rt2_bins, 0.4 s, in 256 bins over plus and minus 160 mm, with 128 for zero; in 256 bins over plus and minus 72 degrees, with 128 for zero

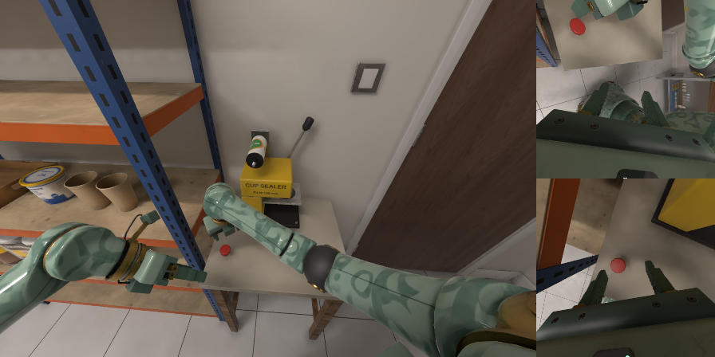R 559 -38 120, 25 0 -97, 15 -99 4, 66. L 399 59 226, -6 -62 -78, -66 -56 50, 58. Base. Head -22 38. Camera 162 -32 647, 73 -29 -62, -37 -93 0

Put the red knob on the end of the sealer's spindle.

0 122 139 106 128 149 122 102 128 128 128 128 128 128 120 128 128 128 128 128
